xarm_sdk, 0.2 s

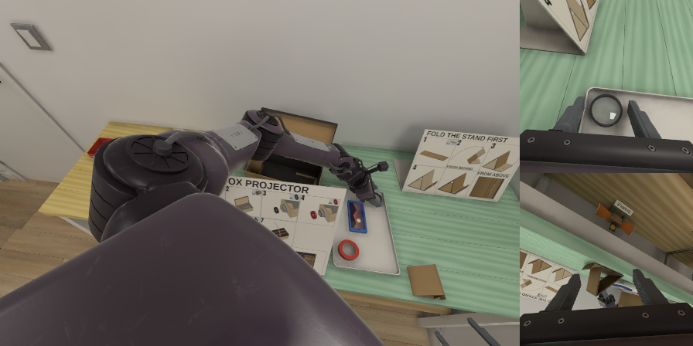R 510 -235 795, 44 72 -54, -88 24 -40, 76. L 681 142 791, 54 -47 -70, -67 -74 -1, 63. Base. Head 54 54. Camera 98 58 1499, 34 48 -81, 81 -59 0
right.set_servo_cartesian([510.1, -234.5, 794.9, -143.6, 47.7, -76.7])
right.set_gripper_position(589)
left.set_servo_cartesian([680.7, 142.2, 791.2, -179.4, -45.6, -42.3])
left.set_gripper_position(486)
base.move(0.0, 0.0, 0.0)
head.move(54.1, 54.0)

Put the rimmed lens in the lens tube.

right.set_servo_cartesian([510.1, -234.5, 794.9, -143.7, 47.7, -76.8])
left.set_servo_cartesian([680.8, 142.2, 786.3, -180.3, -45.1, -41.7])
left.set_gripper_position(355)
head.move(54.0, 53.9)
